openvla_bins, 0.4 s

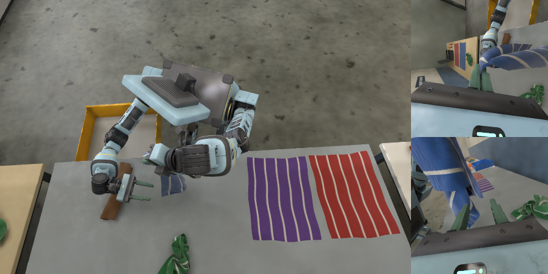R -243 238 978, 98 19 7, -15 89 -43, 47. L -179 73 700, -75 8 66, 61 49 63, 2. Base. Camera 2000, -5 -45 -89

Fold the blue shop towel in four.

159 134 131 128 128 128 91 128 128 128 128 128 128 0 128 128 128
